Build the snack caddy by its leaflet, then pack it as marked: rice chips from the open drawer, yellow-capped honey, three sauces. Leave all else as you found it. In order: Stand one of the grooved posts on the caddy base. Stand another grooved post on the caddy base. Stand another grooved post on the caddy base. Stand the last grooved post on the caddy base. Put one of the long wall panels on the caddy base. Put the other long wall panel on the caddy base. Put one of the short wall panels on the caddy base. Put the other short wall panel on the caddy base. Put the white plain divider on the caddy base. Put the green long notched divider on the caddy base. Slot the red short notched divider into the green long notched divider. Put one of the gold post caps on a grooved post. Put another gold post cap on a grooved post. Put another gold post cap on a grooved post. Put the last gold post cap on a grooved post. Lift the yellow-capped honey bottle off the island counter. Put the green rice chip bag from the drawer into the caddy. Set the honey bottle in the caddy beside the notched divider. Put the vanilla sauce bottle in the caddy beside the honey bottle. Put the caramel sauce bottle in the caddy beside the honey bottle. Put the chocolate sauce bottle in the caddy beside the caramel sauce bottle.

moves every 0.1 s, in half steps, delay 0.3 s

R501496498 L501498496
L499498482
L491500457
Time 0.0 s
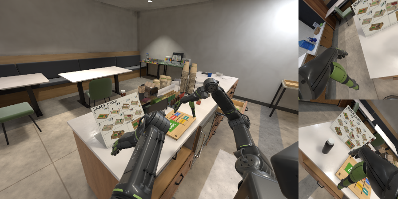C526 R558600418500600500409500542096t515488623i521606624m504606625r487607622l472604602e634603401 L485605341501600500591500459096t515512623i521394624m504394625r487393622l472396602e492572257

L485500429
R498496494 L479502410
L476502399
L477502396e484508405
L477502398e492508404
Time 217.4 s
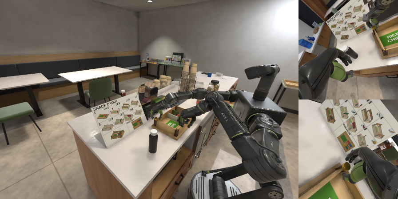C526 R520649474500600500401500515043t515518624i524575626m507576625r490541563l479538558e614601505 L557609399500600501594500465021t515471624i524436625m506435625r490460566l479460560e601591324

R505476503
R506456506500502500500r500499501l500500501
R511440515500504500500
R523432541500510500500
R535434567500516500500
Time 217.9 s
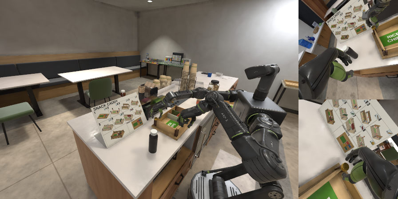C526 R520644474500600500401500516043t515518624i524575626m507576625r490541566l479539559e614599505 L557609399500600501594500465021t515471624i524436625m506435625r490460566l479460560e601591324

R543442585500520500500
R546450590500522500500e534474569
R547456592500522500500e534476565
R547462594499522498500e534482559
R548474596499524498500e541490559
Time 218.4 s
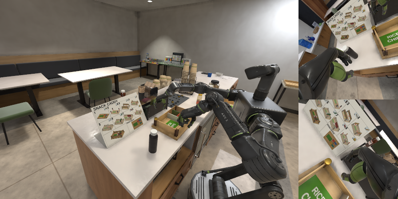C526 R528628492499600500405499531043t515518624i524575626m507576625r490540566l478539560e620591521 L557609400500600501594500465021t515471624i524436625m506435625r490460566l479460560e601591324

R549482598500526500500e540494555
R549492600500524500500e541498552
R550496602499524498500
R550496602499524498500
R547498601500524500500
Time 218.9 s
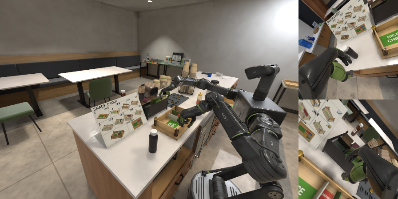C526 R541622518499600500414499551043t515518624i524575626m507576625r490540566l478539560e632588538 L557609399500600501594500465021t515471624i524436625m506435625r490460566l479460560e601591324

R549500600500526500500
R549500600500526500500e544498535
R549498600499524498500
R549498600499524498500
R549508598500524500500
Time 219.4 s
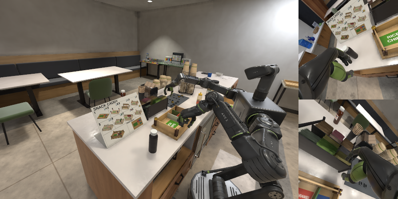C526 R555622549499600500430500572043t515518624i524575626m507576625r490540566l478539560e645589550 L557609400500600501594500465021t515471624i524436625m506435625r490460566l479460560e601591324

R548520596500524500500
R545534593500524500500
R542546590502522499500e530516516
R543552585502522499500e529516514
R542556583500522500500e524520511
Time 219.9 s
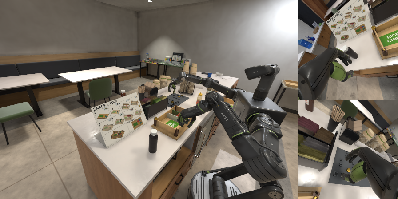C526 R566626573500600499447501585043t515518624i524575626m507576625r490540566l478539560e656592557 L557609400500600500594500465021t515471624i524436625m506435625r490460566l479460560e601591324

R538560576500520500500
R533562567500516500500
R524568545502510501500
R513572521502506501500
R504564507
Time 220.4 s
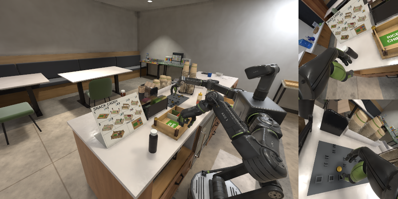C526 R577645596500600499464501593043t515518624i524575626m507576625r490540566l478539560e662598560 L557609400500600500594500465021t515471624i524436625m506435625r490460566l479460560e601591324

R502552499
R501536498
R501520498
R501508498
hold
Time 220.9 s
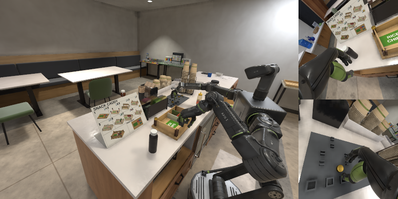C526 R578659598500600500466500594043t515518624i524575626m507576625r490540566l478539560e663605559 L557609400500600500594500465021t515471624i524436625m506435625r490460566l479460560e601591324

hold
R502496499
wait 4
R501498498
R501496496
hold
hold
hold
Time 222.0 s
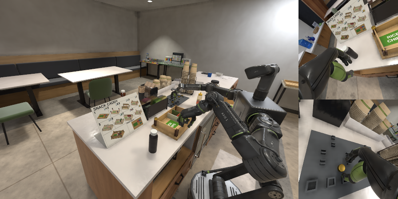C526 R578660598500600500466500594043t515518624i524575626m507576625r490540566l478539560e662605559 L557609400500600500594500465021t515471624i524436625m506435625r490460566l479460560e601591324

R498514499
R496528499499500498500
R498530499e488506493
R502522499
R502514499
R504510499
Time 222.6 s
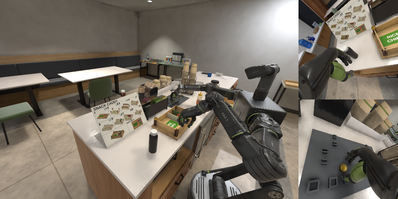C526 R577665598501600500466501594043t515518624i524575626m507576625r490540566l478539560e660607558 L557609400500600500594500465021t515471624i524436625m506435625r490460566l479460560e601591324

hold
hold
Rm499500501
hold
R502498499t500505500i500494500m499496501
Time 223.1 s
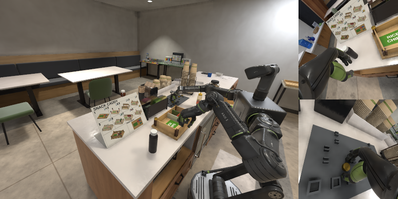C526 R577668598501600500466500594043t515518624i524575626m506576625r490540566l478539560e660608558 L557609400500600500594500465021t515471624i524436625m506435625r490460566l479460560e601591324

Rm500495500
Rt500505500i500494500m500494500
Rt500504500i500494500m500494500
Rt500504500i500494500m500494500
Rt500504500i500494500m500494500
Rt500504500i499494500m500494500
Rt500501499i499498499m500499499
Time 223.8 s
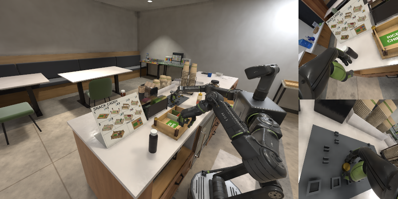C526 R577668598501600500466500594026t515525624i524566626m506566626r490540566l478539560e660608558 L557609400500600500594500465021t515471624i524436625m506435625r490460566l479460560e601591324

Rt501509498i499495498m500496498r500500499l501501499
Rt502518495i499492497m500493496r500500497l501500497
Rt502523493i499490497m500491496
Ri498490497r500500497l501500497
Rt502521494i498489497m499490496r500500497l501500497
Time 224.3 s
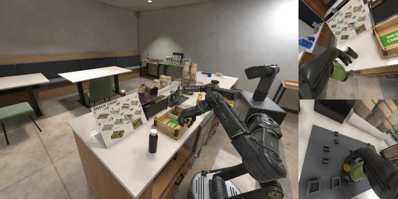C526 R577668598501600500466500594024t515525624i524563625m506564625r490540565l479539559e660608558 L557609400500600500594500465021t515471624i524436625m506435625r490460566l479460560e601591324

hold
Rr500500497l500500498
Rr500501497l500500498
hold
R502494499r500501498l500501498
